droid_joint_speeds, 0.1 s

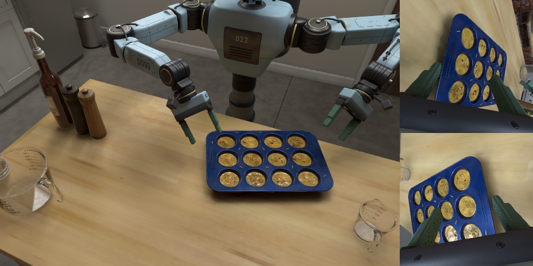R joints 89 30 -87 101 -95 53 -124, 497 17 142, 28 59 -76, 36 -80 -49, 80. L joints 81 121 -89 142 94 -31 52, 311 382 134, 70 -34 -63, 29 -68 68, 80. Torso joints 288. Camera 1110 265 795, -66 -28 -70, -39 92 -1

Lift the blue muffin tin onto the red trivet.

done
